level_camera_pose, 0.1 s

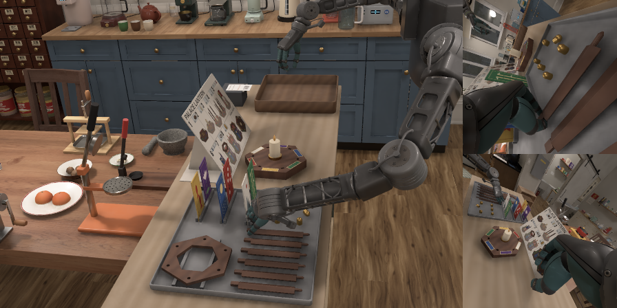R 181 692 1949, 0 100 0, -83 0 -55, 28, tips 15 25 124, 23 68 125, 6 68 125, -10 40 66. L -10 968 1274, -49 86 11, -21 0 -98, 1, tips 15 -35 125, 16 -58 126, 6 -44 69, -10 -41 61. Base. Camera 988, -4 48 88, 100 7 0
R545673737500600500417500445028t500500500i500500500m500500500r500500500 L498742569451586511479500402001t500500500i500500500m500500500r500500500 B500500500

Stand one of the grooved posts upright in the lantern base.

Rr500500499 L499736568458590509479500402000t501495499i501504499
